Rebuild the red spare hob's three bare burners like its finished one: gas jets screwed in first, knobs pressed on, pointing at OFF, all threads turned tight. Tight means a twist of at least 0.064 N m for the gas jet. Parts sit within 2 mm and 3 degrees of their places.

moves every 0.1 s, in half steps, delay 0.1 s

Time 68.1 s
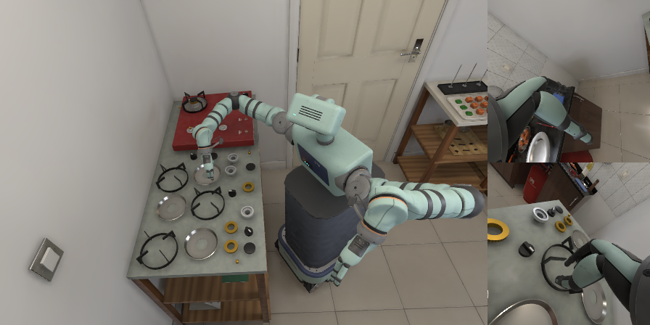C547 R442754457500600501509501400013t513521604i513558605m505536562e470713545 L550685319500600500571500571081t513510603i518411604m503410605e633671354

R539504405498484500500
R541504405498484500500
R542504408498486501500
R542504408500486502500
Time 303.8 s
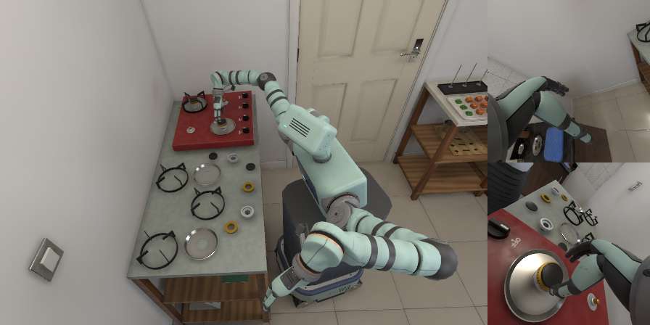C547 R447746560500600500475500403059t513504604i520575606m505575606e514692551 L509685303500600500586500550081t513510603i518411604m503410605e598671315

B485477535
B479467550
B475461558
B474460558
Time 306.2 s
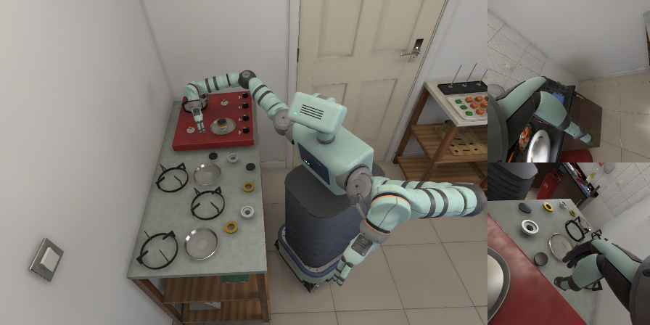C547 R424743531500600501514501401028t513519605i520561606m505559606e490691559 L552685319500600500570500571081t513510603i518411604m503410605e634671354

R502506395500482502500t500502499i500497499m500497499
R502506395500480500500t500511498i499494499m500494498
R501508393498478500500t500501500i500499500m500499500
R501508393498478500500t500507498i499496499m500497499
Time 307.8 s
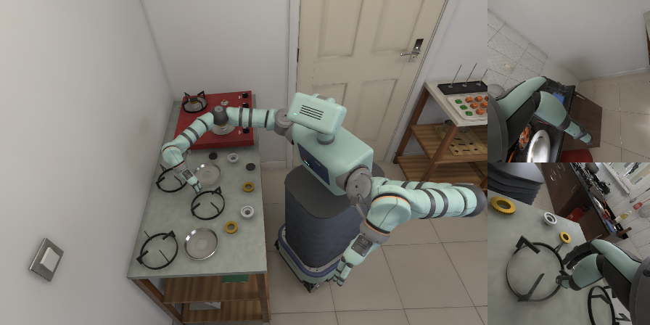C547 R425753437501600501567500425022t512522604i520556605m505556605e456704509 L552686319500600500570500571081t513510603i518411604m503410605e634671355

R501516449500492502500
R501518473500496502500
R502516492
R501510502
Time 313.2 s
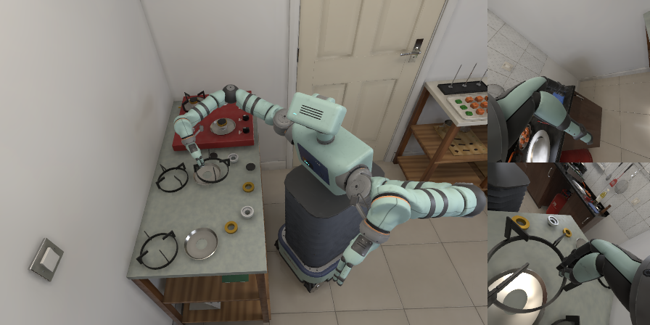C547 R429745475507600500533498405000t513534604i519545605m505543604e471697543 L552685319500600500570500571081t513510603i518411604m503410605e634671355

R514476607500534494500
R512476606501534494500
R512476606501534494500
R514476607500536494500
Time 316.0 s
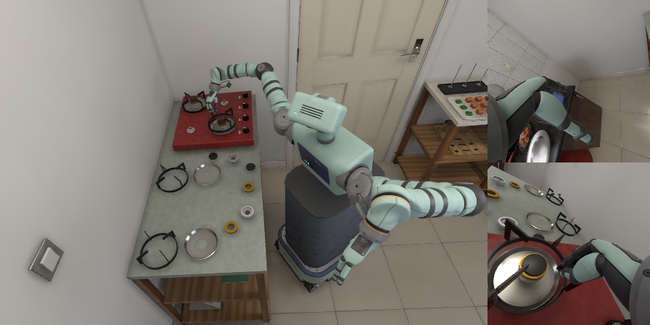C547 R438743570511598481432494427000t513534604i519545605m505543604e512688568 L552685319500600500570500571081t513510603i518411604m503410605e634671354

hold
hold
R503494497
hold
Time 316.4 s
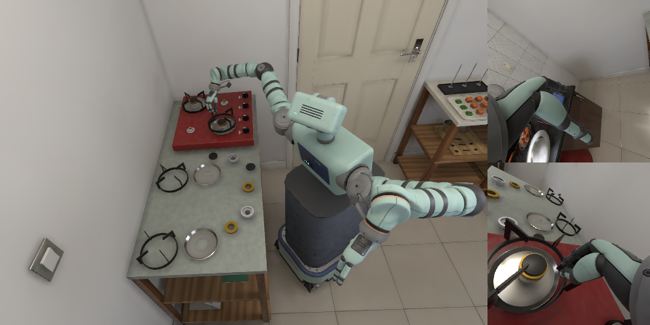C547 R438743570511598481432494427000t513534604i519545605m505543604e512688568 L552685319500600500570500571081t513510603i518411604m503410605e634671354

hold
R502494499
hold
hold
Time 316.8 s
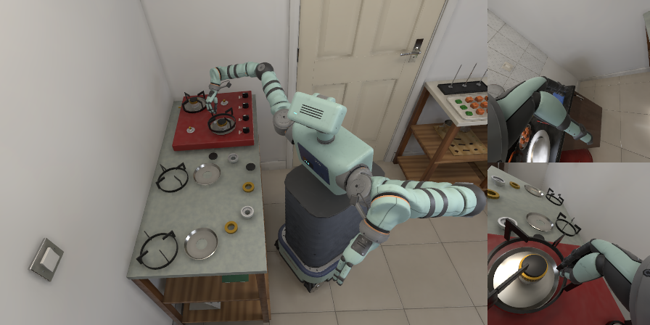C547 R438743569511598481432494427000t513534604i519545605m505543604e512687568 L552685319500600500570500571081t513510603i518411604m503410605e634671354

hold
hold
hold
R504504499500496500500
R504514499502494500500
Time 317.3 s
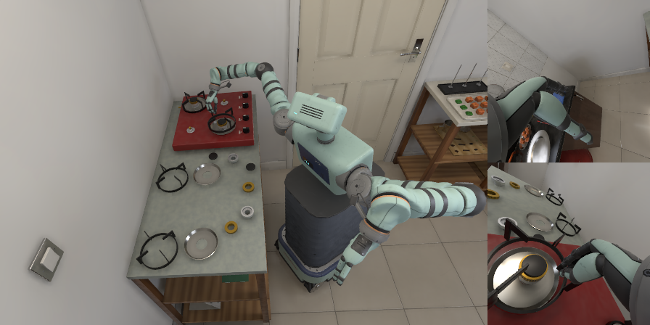C547 R438743569511598482433494426000t513534604i519545605m505543604e512687568 L552685319500600500570500571081t513510603i518411604m503410605e634671354

R502522499502494500500
R502526499500496500500t505541470i495477486m498481488
R502522499500498500500
R502514500
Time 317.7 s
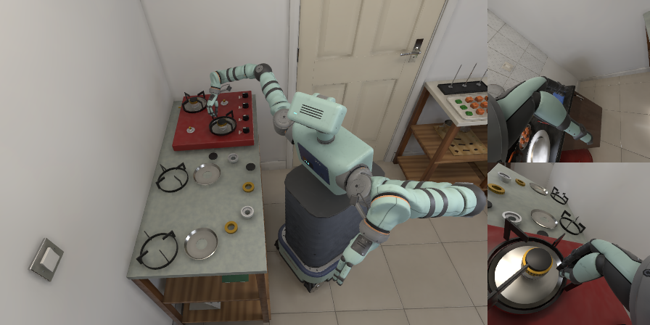C547 R439750569512598483436494424000t513534604i519545605m505544604e510689568 L551685319500600500570500571081t513510603i518411604m503410605e634671354

hold
R504496499
hold
hold
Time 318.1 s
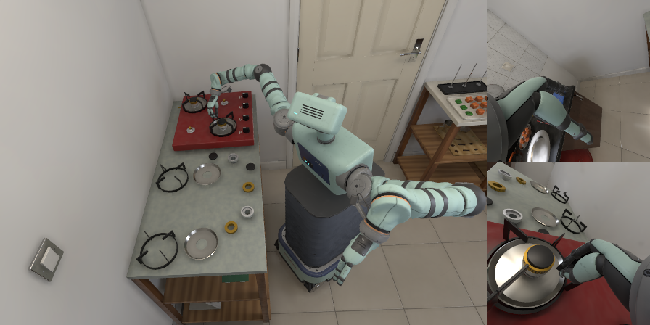C547 R439751569511598483436494424000t513534604i519545605m505544604e509689567 L552685319500600500570500571081t513510603i518411604m503410605e634671354

hold
R500496500
R500496500500502500500
hold
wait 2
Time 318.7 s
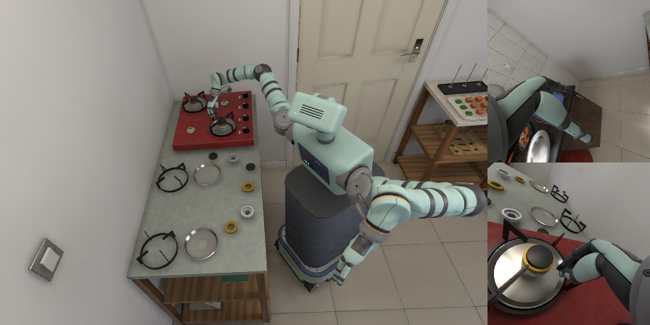C547 R438751569511598484435495424000t513534604i519545605m505544604e510689567 L552685319500600500570500571081t513510603i518411604m503410605e634671354

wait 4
R502498500t501524489i497488494m499490495
Rt499500500i500499500m500499500
Rt500499500i501501500m500501500
Rt501499500i501502500m500502500
Rt500499499i500502499
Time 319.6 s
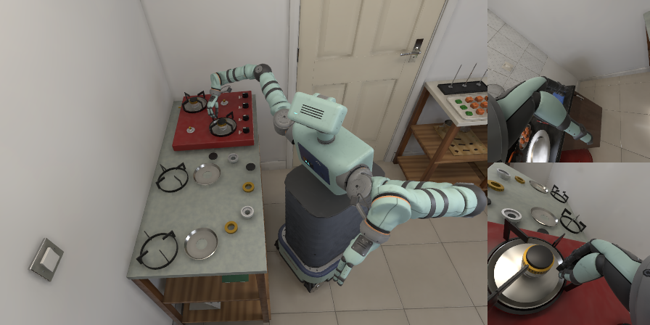C547 R438751569511598483435495424001t512532605i519546605m505545605e509689567 L552685319500600500570500571081t513510603i518411604m503410605e634671354

Rt500498500i500503500m500502500
R502496499t500492500i501508500m500508500
Rt500492500m500509500
hold
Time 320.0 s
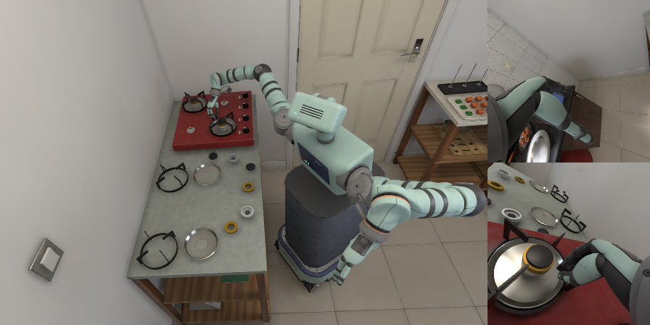C547 R438751569511598483435495424008t512529604i519550605m505548605e509689567 L552685319500600500570500571081t513510603i518411604m503410605e634671354

hold
hold
hold
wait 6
R502484500
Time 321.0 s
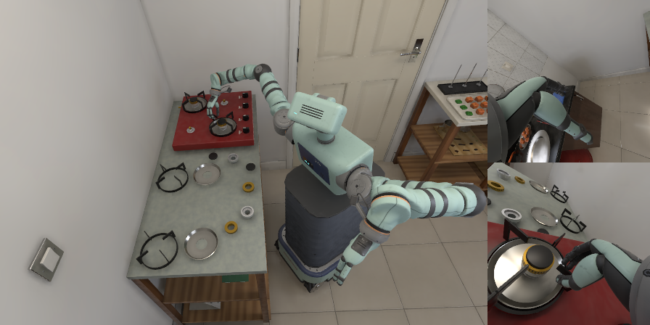C547 R438751569511598483435495424020t513523604i520555605m505555605e509689567 L552685319500600500570500571081t513510603i518411604m503410605e634671354

R502470499t500502500i500498500m500498500
R502456492500498502500t501505500e512496501
R501448480500496502500t502520494i499491498m500491497e516494502
R500456451501492502500t500501500i500500501m501500500e516490500
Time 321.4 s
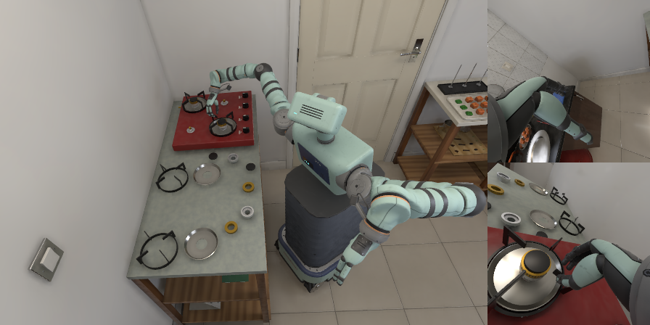C547 R438746568511598483436494424017t513525604i520554605m505554605e511688568 L552685319500600500570500571081t513510603i518411604m503410605e634671354

R497472423501490502500t501512496i499493498m500493498e515490500
R493490405500488502500t499492503i500503501m500503502
R493504399499488504500
R493512397499488504500i501504501
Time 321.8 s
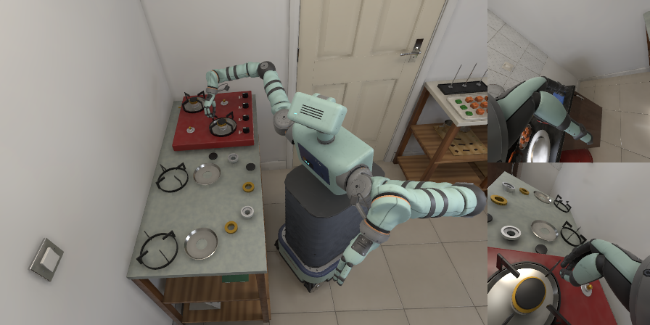C547 R437740553511598485441494419001t514535602i519549604m505549604e514686567 L552685319500600499570500571081t513510603i518411604m503410605e634671354

R493514397499488504500
R492516397499486504500
R490516396499486504500t500499500e464512495
R489514398501486504500
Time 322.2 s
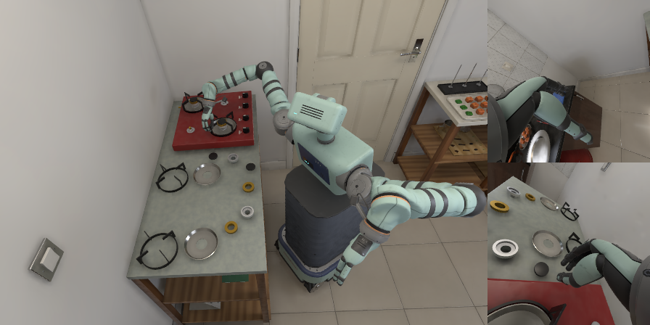C547 R435744530509599487450493414013t513527605i520552605m505553605e511686566 L552685319500600500570500571081t513510603i518411604m503410605e634671354

R489514398499484504500
R487514398499482504500
R487514398499482506500
R489514400499484506500
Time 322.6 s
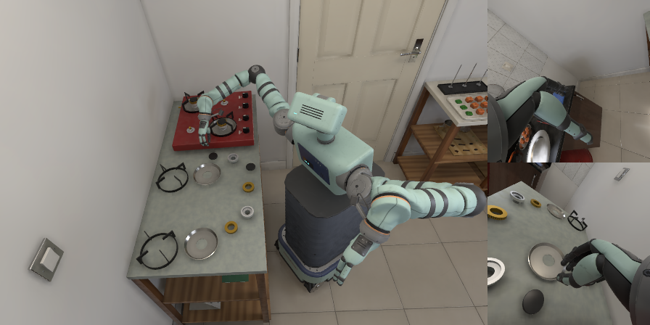C547 R432748507509599488461493408014t513526605i520552605m505553605e500688563 L552685319500600500570500571081t513510603i518411604m503410605e634671354

R493514399499484504500
R497514398499484504500
R499514399499484504500
R501514399499486506500
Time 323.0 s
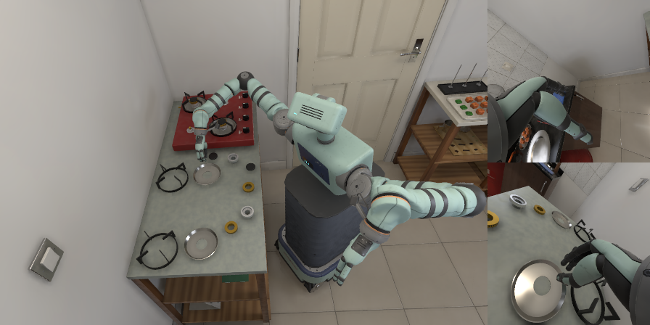C547 R430752484507599489474491404014t513526605i520552605m505553605e486692557 L552685319500600500570500571081t513510603i518411604m503410605e634671354

R504516398499488506500e441520450
R508514397499488504500e441516441
R508514399499486504500e444514436
R505516400499486504500
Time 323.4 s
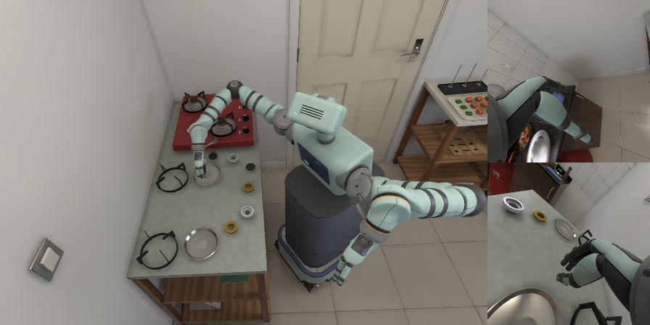C547 R431756461505599490484491402014t513526605i520552605m505553605e473697545 L552685319500600500570500571081t513510603i518411604m503410605e634671354

R503514400497488503500
R504514398497492505500
R501516399499494506500
R499514401499494506500
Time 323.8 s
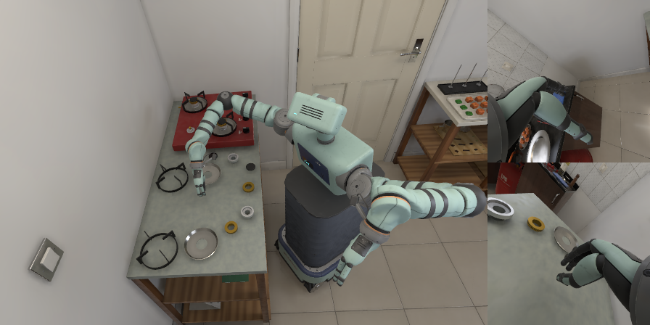C547 R432760438504599489494489401014t513526605i520552605m505553605e462700529 L552685319500600500570500571081t513510603i518411604m503410605e634671354

R497514400
R495516408497496503500
R497516417497496503500
R497518433499496504500
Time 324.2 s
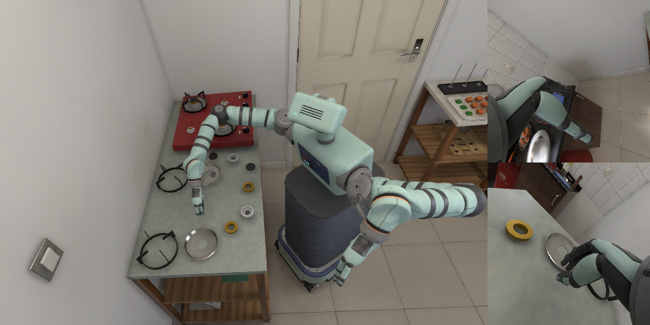C547 R431764416502599489498489401014t513526605i520552605m505553605e456705510 L552686319500600500570500571081t513510603i518411604m503410605e634671355

R496518451499498504500
R498518475
R500518494498500501500
R501510502
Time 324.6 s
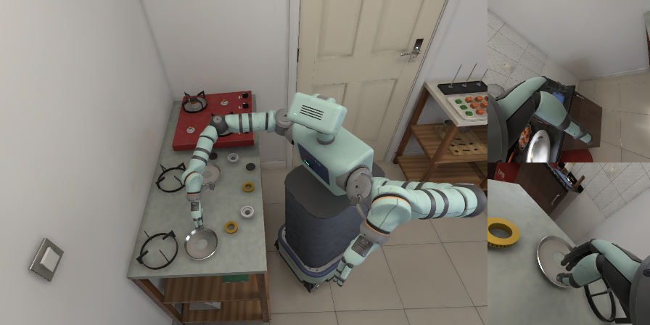C547 R431768404501599488500488401014t513526605i520552605m505553605e455709498 L552686319500600500570500571081t513510603i518411604m503410605e634671355

R501502504500500502500
hold
hold
hold
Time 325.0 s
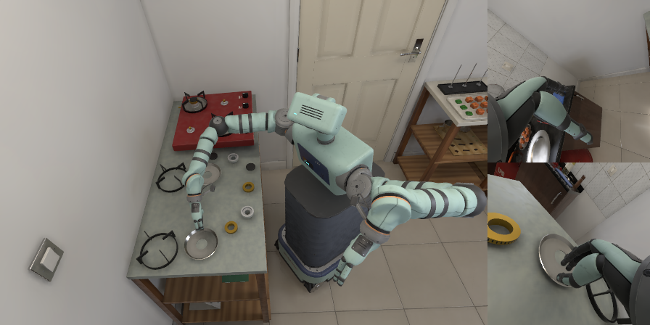C547 R430770404500599488500488401014t513526605i520552605m505553605e455710498 L552685319500600500570500571081t513510603i518411604m503410605e634671355

hold
R501498504
R500498506
hold
R501496502
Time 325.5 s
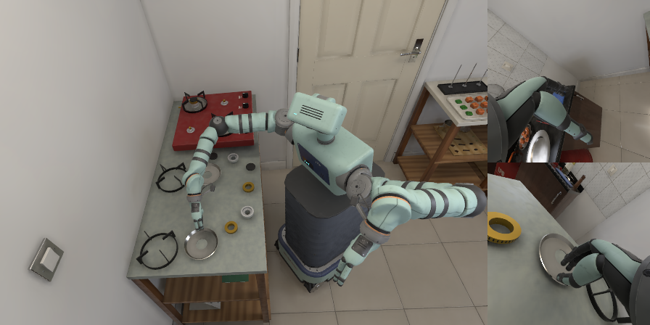C547 R430770404500599488500488401014t513526605i520552605m505553605e455710498 L552686319500600500570500571081t513510603i518411604m503410605e634671355

hold
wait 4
R501508502
R501518502
R501526502
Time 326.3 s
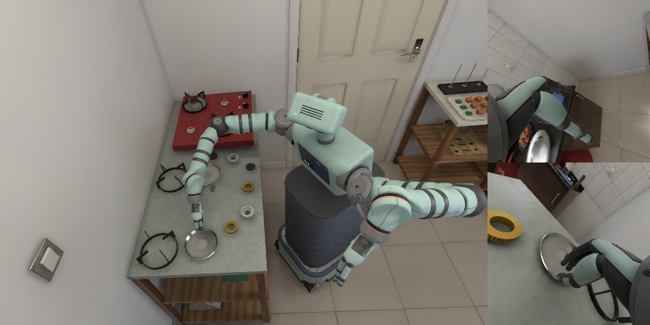C547 R430772404500599488500488401014t513526605i520552605m505553605e455711498 L552686319500600500570500571081t513510603i518411604m503410605e634671355

R503530503t500503500i500498500m500497500
R503524503t500506500i500495500m500495500
R501514502m500495500
R501506502t500500499i500495500m500494500
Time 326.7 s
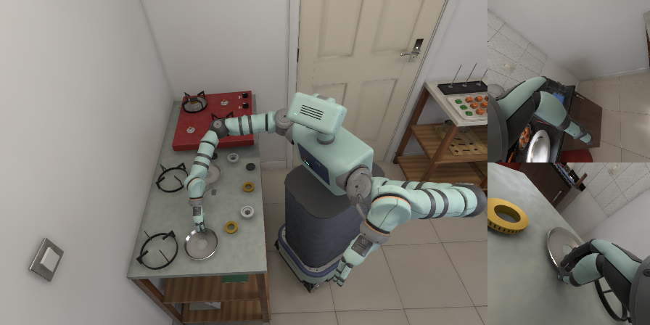C547 R430778404500599488500488401007t513529605i520550605m505549606e455714498 L552686319500600500570500571081t513510603i518411604m503410605e634671355

Rt500498500i500495500m500495500
Rt500505499i499499500m500498499
Rt501515495i499497498m500497497
Rt502523491i498494497m500494496
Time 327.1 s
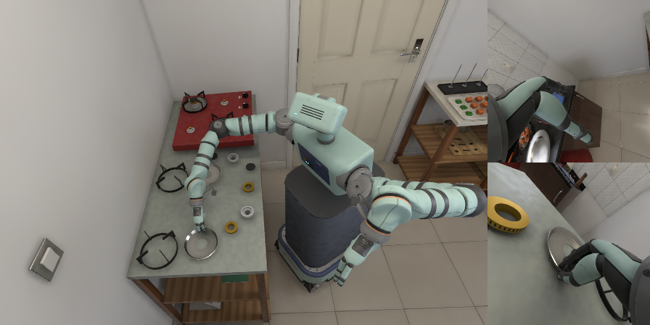C547 R430778404500599488500488401004t513529605i520546605m505546605e455715497 L552686319500600500570500571081t513510603i518411604m503410605e634671355

Rt502523490i498492496m499491495
Rt502521491
hold
hold
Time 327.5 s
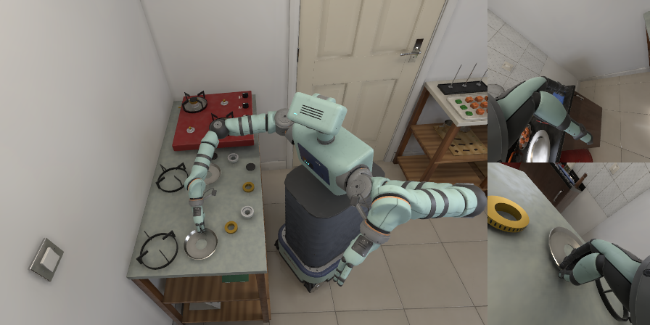C547 R430779404500599487500487401002t513532604i519546605m505547605e455715497 L552686319500600500570500571081t513510603i518411604m503410605e634671354

hold
R502488500
R502476499
R501458494
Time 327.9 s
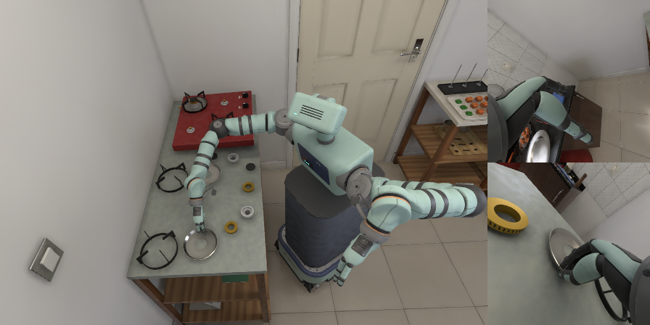C547 R430777404500599487501487401001t513533604i519546605m505547605e455715498 L552686319500600500570500571081t513510603i518411604m503410605e634671354

R501444490
R501438482
R501436471t501518492i499491496
R503438464
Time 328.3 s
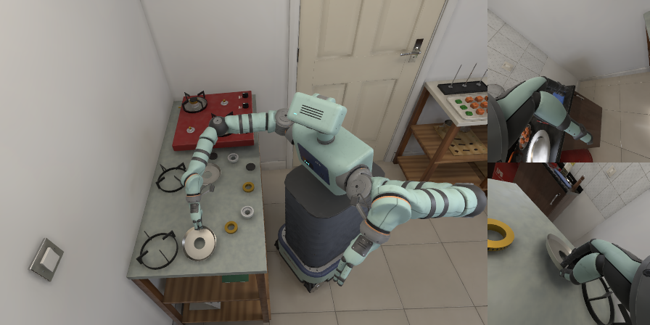C547 R430766401500599488500488401000t513535603i519547605m504546605e455709496 L552685319500600500570500571081t513510603i518411604m503410605e634671355

R503442457
R502446453t501515493
R502444453
R502434469500502500500i497490496m500489494
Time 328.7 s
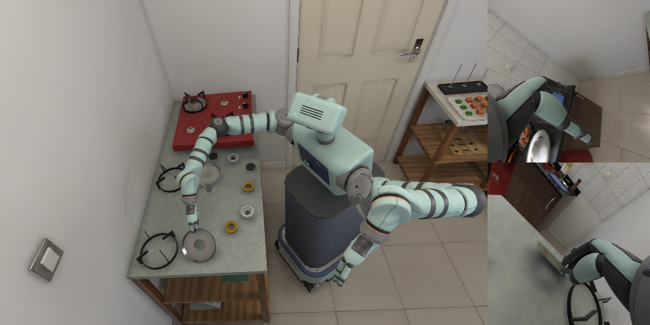C547 R430754390500599488500488401000t512536603i521547605m505547606e456703487 L552686319500600500570500571081t513510603i518411604m503410605e634671355

R502424492498504500500
R498418524498508500500
R492418554500512502500
R487436581500512500500t502513495
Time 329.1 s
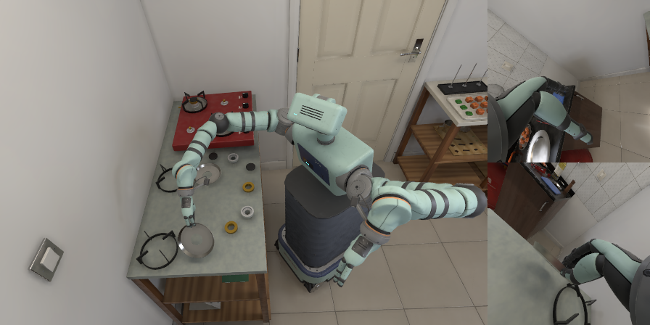C547 R430737391500599488496488401000t512537602i519547605m506547606e458696485 L552686319500600500570500571081t513510603i518411604m503410605e634671355

R483460599498512500500
R481480607500512500500
R482488609500512500500
R482492609500514498500
